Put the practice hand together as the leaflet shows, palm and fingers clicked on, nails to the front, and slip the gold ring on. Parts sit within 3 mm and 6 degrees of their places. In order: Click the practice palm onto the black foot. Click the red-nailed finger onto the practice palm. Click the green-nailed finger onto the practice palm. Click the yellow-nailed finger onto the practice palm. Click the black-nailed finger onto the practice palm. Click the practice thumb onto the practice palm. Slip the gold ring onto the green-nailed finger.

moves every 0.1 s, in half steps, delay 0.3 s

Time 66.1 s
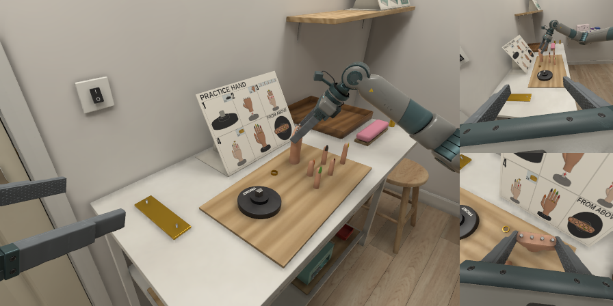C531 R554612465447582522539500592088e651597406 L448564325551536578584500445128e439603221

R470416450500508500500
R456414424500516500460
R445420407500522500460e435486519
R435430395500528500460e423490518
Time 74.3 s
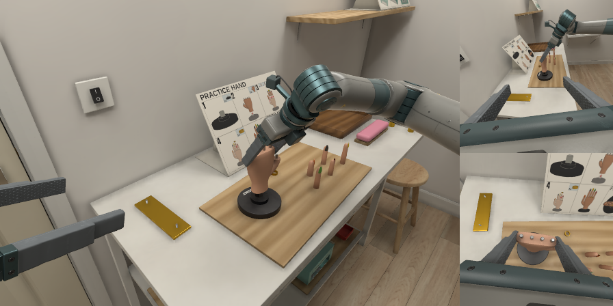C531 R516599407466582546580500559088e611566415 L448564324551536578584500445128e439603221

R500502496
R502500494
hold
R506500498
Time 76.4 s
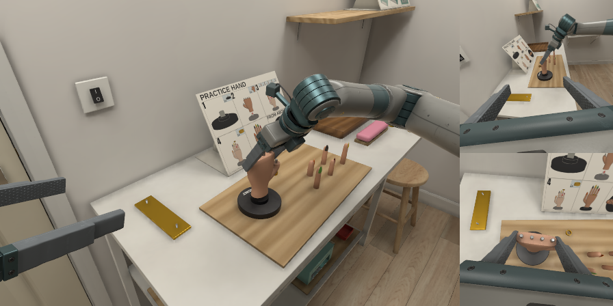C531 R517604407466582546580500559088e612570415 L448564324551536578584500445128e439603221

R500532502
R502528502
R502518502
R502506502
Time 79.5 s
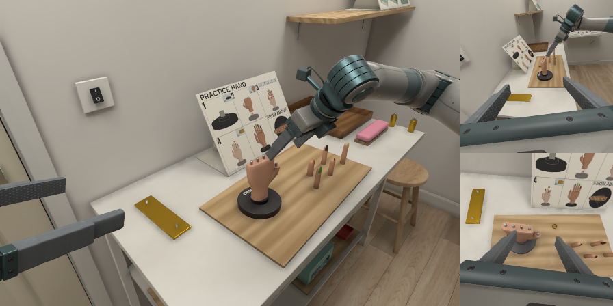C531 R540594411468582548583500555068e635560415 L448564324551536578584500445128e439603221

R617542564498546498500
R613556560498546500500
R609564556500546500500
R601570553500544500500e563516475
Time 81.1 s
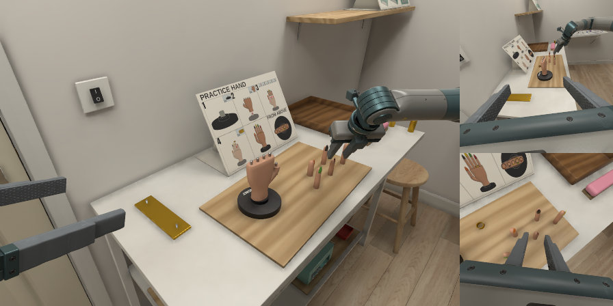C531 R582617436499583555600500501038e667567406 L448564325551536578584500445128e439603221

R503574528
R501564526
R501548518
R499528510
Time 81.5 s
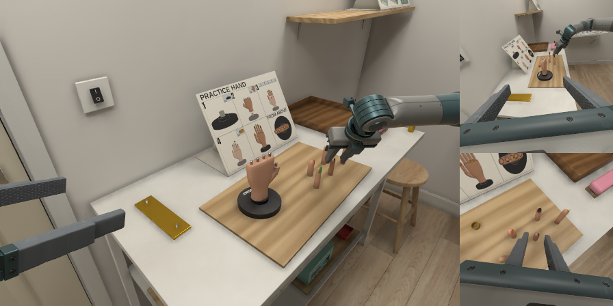C531 R582626439500583555600500501038e667570406 L448564325551536578584500445128e439603221

hold
R500502500
hold
R502498498500500500462
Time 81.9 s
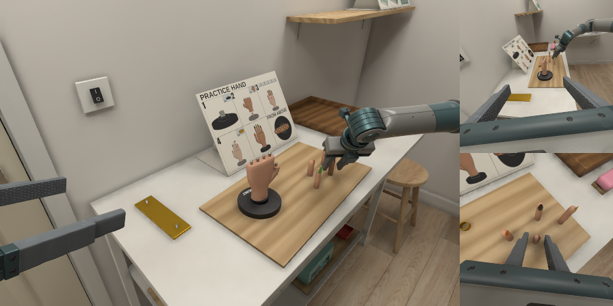C531 R582632442500583555600500501038e667572405 L448564325551536578584500445128e439603221

hold
hold
hold
hold
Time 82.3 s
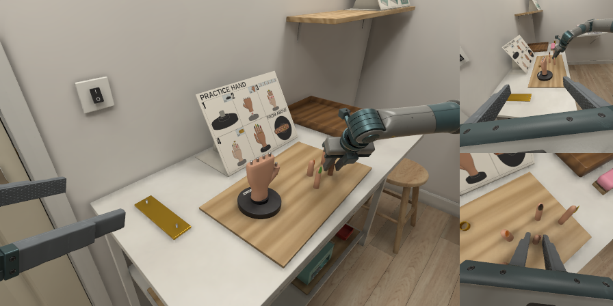C531 R582632442499583555600500501014e667572405 L448564325551536578584500445128e439603221

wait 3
R500498498
hold
hold
R500478498
R498458498
R494440498500494500500
R490434494500486500500
R480432491500474500500
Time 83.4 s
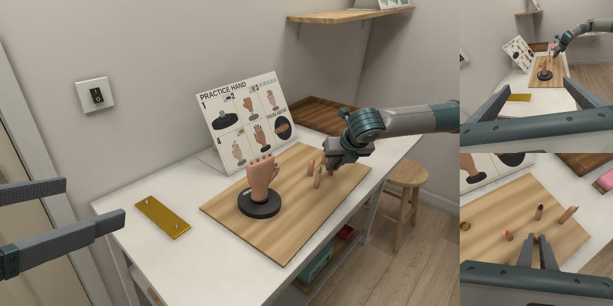C531 R581630442499583555600500501014e667571405 L448564325551536578584500445128e439603221

R473436487500464500500
R465438486500456500500e516474495
R461442484500452500500
R457442482500452502500
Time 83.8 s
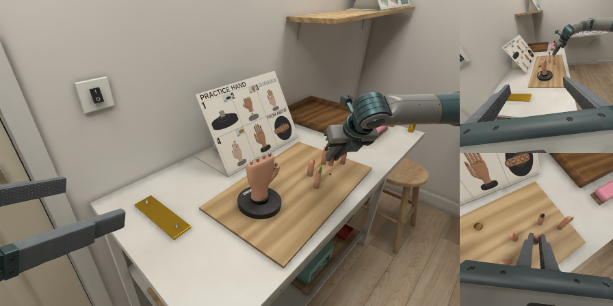C531 R578618441491583554599500516014e668568405 L448564325551536578584500445128e439603221

R455444480500452502500
R453446480500452502500
R453448478500450500500
R451448478500450500500
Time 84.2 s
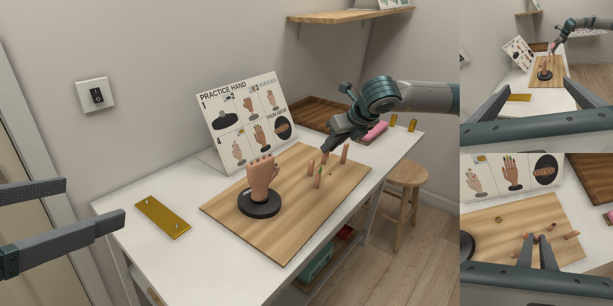C531 R572610438479583551592500539014e671564404 L448564325551536578584500445128e439603221

R451448476500450500500
R449450473500452502500
R449452473500452502500
R447454471502452502500
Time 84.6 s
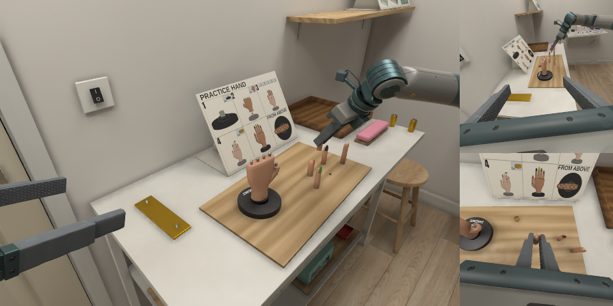C531 R564602435465584542577500564014e670563404 L448564325551536578584500445128e439603221

R447454469502452502500
R446456467500452500500
R448458467500452500500
R446460467500450500500e459490516
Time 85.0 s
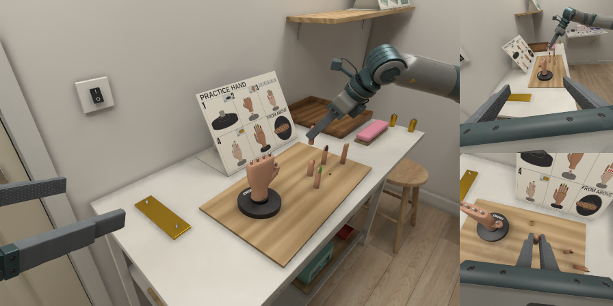C531 R555595431455583532557500582014e667562406 L448564325551536578584500445128e439603221

R446464465500450502500e459490516
R446466463500452502500
R446468463500452502500
R444472461500452500500
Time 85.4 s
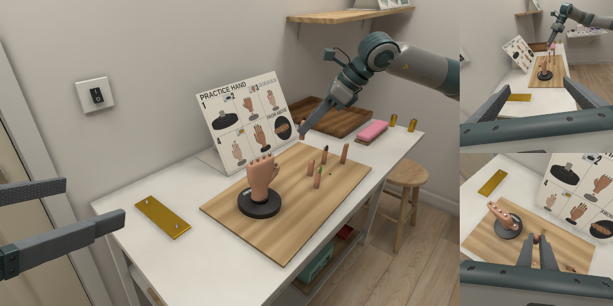C531 R546588426448583518532500595014e661560408 L448564325551536578584500445128e439603221

R444474461500452500500
R444476459500452500500
R444478459500452502500
R444484457500452500500
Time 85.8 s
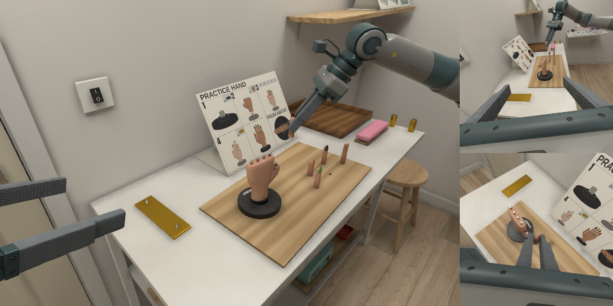C531 R537584420445583502504500600014e652559411 L448564325551536578584500445128e439603221

R444488457500452500500
R444492457500452500500
R446496457500452502500
R448502455500452502500e421500508 Le500502504
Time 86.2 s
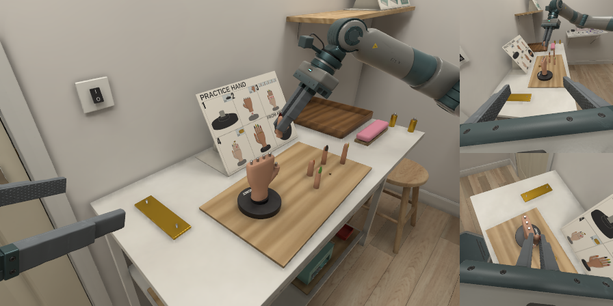C531 R526581412447583485473500596014e641559414 L448564325551536578584500445128e439603221

R450510457502454500500
R452520460502462500500
R454530462502472500500
R462538466500484500500
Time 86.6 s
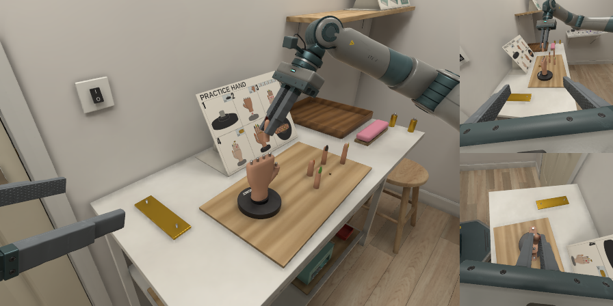C531 R518581406452583473451500587014e628559416 L448564325551536578584500445128e439603221

R469538472
R483526483
hold
hold
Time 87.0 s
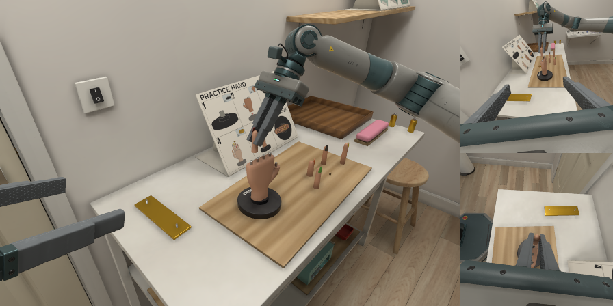C531 R510588400456583467440500580014e620562416 L448564325551536578584500445128e439603221

R502500498
hold
hold
hold
R502506498
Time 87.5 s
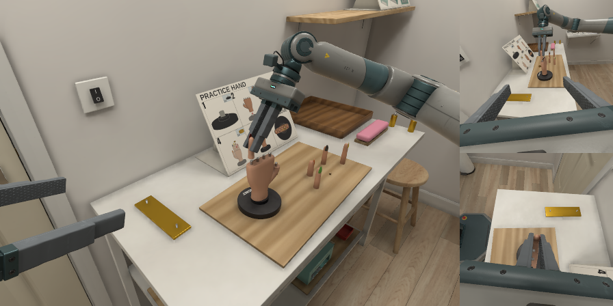C531 R510589400456583467440500580014e619563416 L448564324551536578584500445128e439603221

R502512500
R502514500
R504510500
R502504500
R500502500
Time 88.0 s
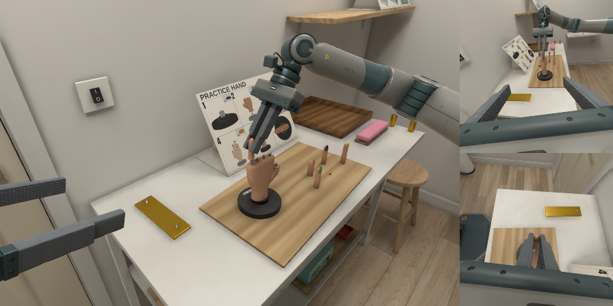C531 R510591400456583467440500580014e620564416 L448564324551536578584500445128e439603221

R498504498
R498504496
R500504494
R504504494
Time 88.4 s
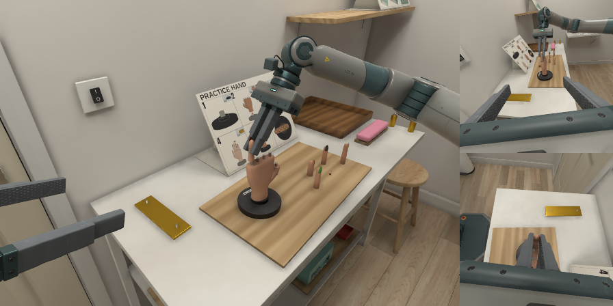C531 R510591400455583467440500580014e620564416 L448564324551536578584500445128e439603221

R506506498
R506506500
R502504502
R500500500
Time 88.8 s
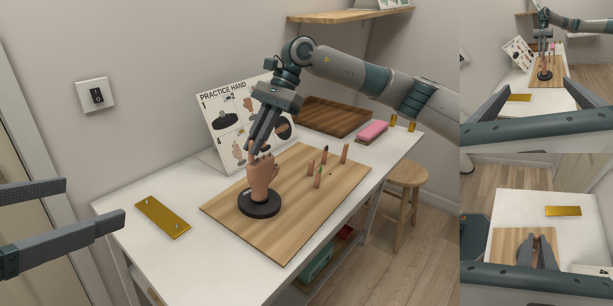C531 R510591400455583467440500580014e620564416 L448564325551536578584500445128e439603221

hold
R500500500
hold
R500500500502500502500
